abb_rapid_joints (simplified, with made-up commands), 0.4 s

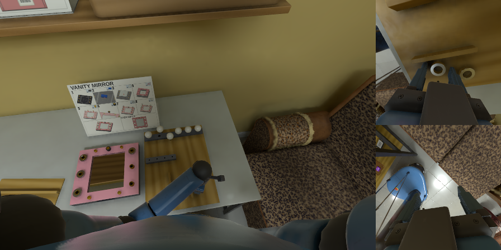R joints 99 -8 117 0 -109 -76, 32 -511 117, 0 0 -100, -40 -92 0, 94. L joints -48 -2 94 0 -93 128, 309 -39 25, 0 0 -100, 98 -18 0, 54. Torso joints 772. Base. Camera 100 3 884, 54 3 -84, 5 -100 0
T_ROB_R: MoveAbsJ [99.2,-7.8,116.9,-0.2,-109.2,-75.7], v10, fine, tool0;
T_ROB_R: g_MoveTo 94.0;
T_ROB_L: MoveAbsJ [-48.0,-2.0,94.5,-0.1,-92.7,127.7], v10, fine, tool0;
T_ROB_L: g_MoveTo 54.0;
Set_torso [771.5];
Set_base [0.0,0.0,0.0];

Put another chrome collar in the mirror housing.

T_ROB_L: MoveAbsJ [-48.0,-1.9,93.3,-0.1,-91.7,127.6], v20, fine, tool0;
T_ROB_L: g_MoveTo 14.0;
Set_base [0.1,0.1,0.0];
